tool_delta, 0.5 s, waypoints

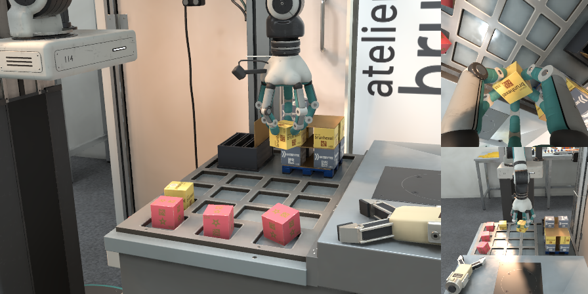R 128 291 1137, 0 100 0, 74 0 68, 47, tips 0 -33 147, 29 -9 147, 18 25 146, -17 25 146, -30 -9 147. Base. Camera 446, -1 28 96, 100 4 0

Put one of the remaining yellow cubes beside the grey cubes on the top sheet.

R509616453499500465485t500510496i486503494m497491497r503490497l513504494
